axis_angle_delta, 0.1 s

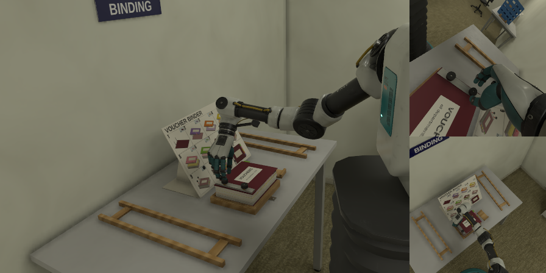R 470 -435 118, 0 0 -100, 28 96 0, 33, tips 15 23 124, 24 71 125, 6 71 125, -10 40 66, -21 39 60. Base. Camera 235 659 696, 25 -90 -36, -97 -23 -9

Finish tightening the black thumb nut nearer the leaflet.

position: 0.6 -0.3 -1.6; rotation: -0.23 0.12 0.97 2.6; thumb: 0.0 0.0 0.0; middle: -0.1 0.0 0.0; ring: 0.0 0.0 -0.1; little: 0.0 0.0 0.0
base: 0.0 0.0 0.0
